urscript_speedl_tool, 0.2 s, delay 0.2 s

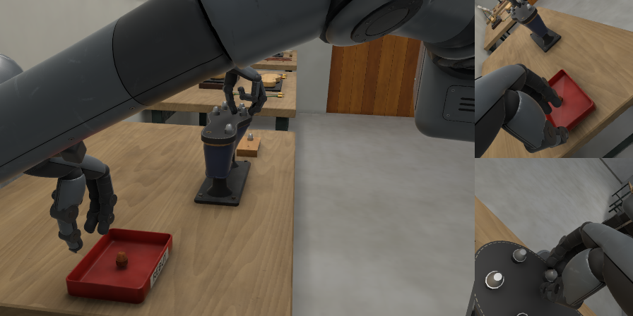R 19 238 1012, 0 100 -3, 100 0 4, 25, tips 17 26 123, 25 68 125, 6 68 124, -13 40 66. L -188 280 484, 0 100 0, -27 0 -96, 30, tips 17 -24 123, 26 -70 125, 6 -70 125, -13 -40 67. Base. Camera 416, 1 34 94, 100 -2 0

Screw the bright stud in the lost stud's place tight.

speedl(in_tool([0.001, 0.004, 0.008, -0.01, 0.03, -0.04]), a=5) # right
rq_move(204) # right
set_thumb([-0.001, 0.016, 0.000]) # right
set_index([0.002, -0.018, 0.000]) # right
set_middle([0.000, -0.022, -0.001]) # right
set_ring([0.000, 0.000, 0.000]) # right
speedl(in_tool([0.000, 0.000, 0.000, 0.00, 0.00, 0.00]), a=5) # left
rq_move(174) # left
set_thumb([0.000, 0.000, 0.000]) # left
set_index([0.000, 0.000, 0.000]) # left
set_middle([0.000, 0.000, 0.000]) # left
set_ring([0.000, 0.000, 0.000]) # left
set_base([0.000, 0.000, 0.00])
